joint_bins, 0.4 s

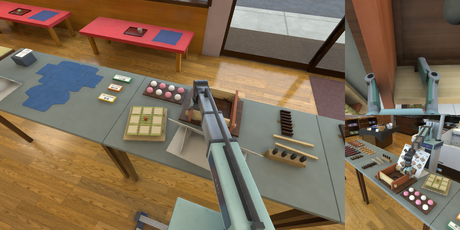R joints -23 81 130 120 0 -80 23, 695 275 49, 0 1 -100, -1 -100 -1, 59. Torso joints 704. Base. Camera 25 195 886, 57 20 -79, 33 -94 0

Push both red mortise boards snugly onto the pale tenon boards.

128 129 128 128 127 127 128 147 128 128 128 128
